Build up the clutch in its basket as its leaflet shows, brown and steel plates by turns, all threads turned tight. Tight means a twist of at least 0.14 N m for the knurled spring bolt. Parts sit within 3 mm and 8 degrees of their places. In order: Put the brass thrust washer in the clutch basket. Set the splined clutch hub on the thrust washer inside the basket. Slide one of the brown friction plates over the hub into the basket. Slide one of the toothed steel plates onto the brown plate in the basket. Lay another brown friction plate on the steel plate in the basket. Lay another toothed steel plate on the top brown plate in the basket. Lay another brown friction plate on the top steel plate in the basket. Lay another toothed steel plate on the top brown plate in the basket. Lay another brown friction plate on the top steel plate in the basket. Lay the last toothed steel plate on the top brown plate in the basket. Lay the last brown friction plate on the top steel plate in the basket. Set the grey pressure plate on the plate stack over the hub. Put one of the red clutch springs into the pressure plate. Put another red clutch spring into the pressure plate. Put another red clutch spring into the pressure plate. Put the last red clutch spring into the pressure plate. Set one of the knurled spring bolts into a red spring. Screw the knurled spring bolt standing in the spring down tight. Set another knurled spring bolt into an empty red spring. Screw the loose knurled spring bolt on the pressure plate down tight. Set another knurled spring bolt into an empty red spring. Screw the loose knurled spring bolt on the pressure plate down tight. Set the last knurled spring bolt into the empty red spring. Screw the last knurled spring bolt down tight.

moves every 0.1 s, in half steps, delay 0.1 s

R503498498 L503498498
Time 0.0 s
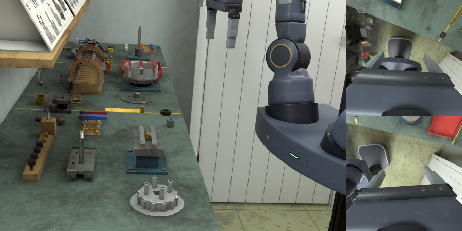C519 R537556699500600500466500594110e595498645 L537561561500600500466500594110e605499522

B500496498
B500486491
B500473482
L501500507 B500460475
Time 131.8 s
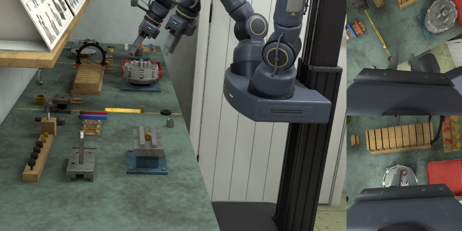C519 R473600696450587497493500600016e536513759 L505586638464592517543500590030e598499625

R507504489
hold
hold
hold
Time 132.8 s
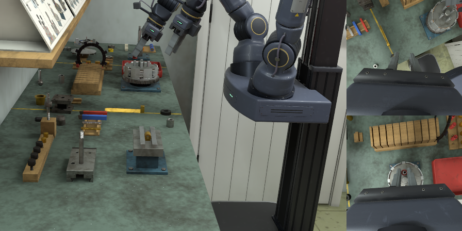C519 R475601693450587496493500600016e536513756 L507584634462591518542500591030e601500623

R501508502
R501518502
R501522502
R501520502
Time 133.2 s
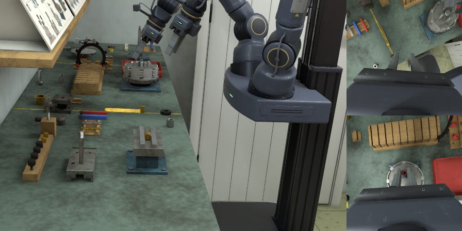C519 R474603693450587497493500600016e535514756 L507584634462591518542499591030e601500623

R503518500
R503516500
R501510502
hold
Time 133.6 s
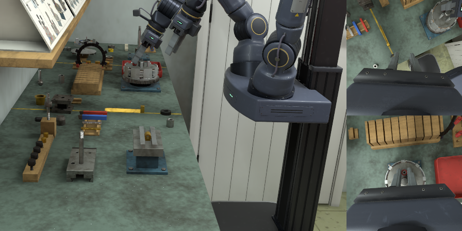C519 R474608693450587497493500600016e533515754 L507584634462591518542499591030e601500623

hold
R501500502500500500510
R501500502500500500508
hold
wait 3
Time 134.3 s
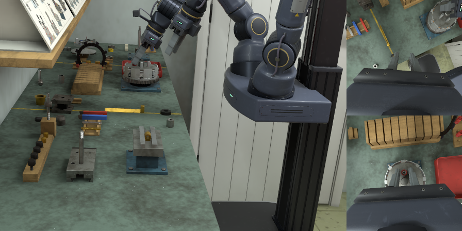C519 R474608693450587496493500600024e533515754 L507584634462591518542499591030e601500623

R503494500
R501478502
R496462508
R480458536
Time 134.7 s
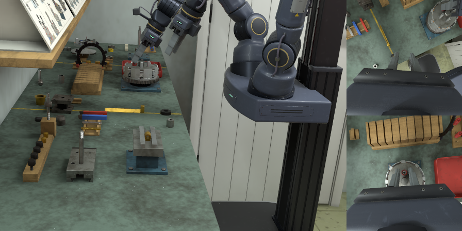C519 R474605693450587496493500600024e534514754 L507584634462591518542499591030e601500623

R464462564
R455476582
R452490587
R451500586e500512551
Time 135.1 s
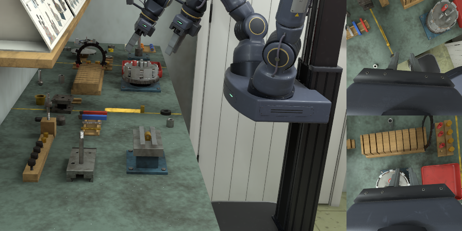C519 R466599707450587496493500600024e537512763 L507584634462591518542499591030e601500623

R449504587501498502500
R449512587
R452518584
R454530583
